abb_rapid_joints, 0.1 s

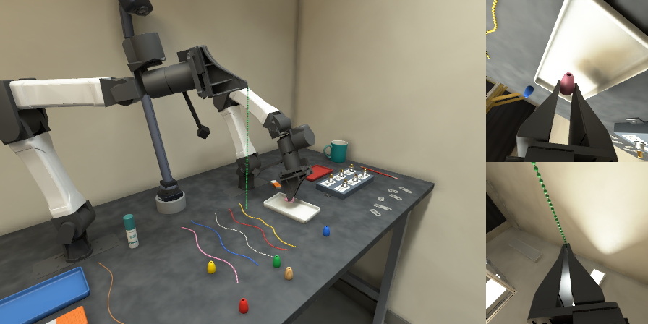R joints 51 -13 103 -11 92 2, 347 48 430, 65 74 20, -76 65 5, 3. L joints -8 -26 144 33 83 18, 290 297 47, 48 -6 -87, -35 90 -25, 19. Camera 786 -318 476, -72 60 -36, 64 76 -2
T_ROB_R: MoveAbsJ [51.1,-13.3,102.9,-11.2,92.3,2.3], vmax, fine, tool0;
T_ROB_R: g_MoveTo 2.6;
T_ROB_L: MoveAbsJ [-7.8,-25.6,143.9,33.4,83.1,18.3], vmax, fine, tool0;
T_ROB_L: g_MoveTo 18.7;

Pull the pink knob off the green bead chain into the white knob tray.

T_ROB_R: g_MoveTo 1.8;
T_ROB_L: MoveAbsJ [-7.8,-25.6,144.1,33.0,83.1,18.4], vmax, fine, tool0;
T_ROB_L: g_MoveTo 17.4;
